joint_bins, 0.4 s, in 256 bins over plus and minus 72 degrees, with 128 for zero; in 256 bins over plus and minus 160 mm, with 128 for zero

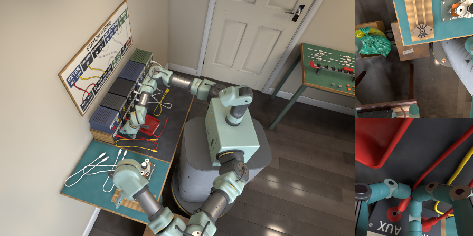R joints 88 33 -104 104 88 -93 40, 563 -174 11, 36 -14 -92, 41 91 2, 3, tips 0 -13 134, 5 4 133, -7 6 132. L joints 120 49 -93 97 -118 136 -89, 458 282 310, 0 0 -100, 0 -100 0, 142, tips 0 82 147, 71 -41 147, -71 -41 147. Torso joints 261. Base. Camera 352 508 1190, -8 -55 -83, -100 6 5

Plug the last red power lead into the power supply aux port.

128 129 128 127 128 129 125 0 128 128 128 128 128 128 128 128 128 128 128 128 128 128 128 128 255 128 128 128 128 128 128 128 128 128 128 128 128 128
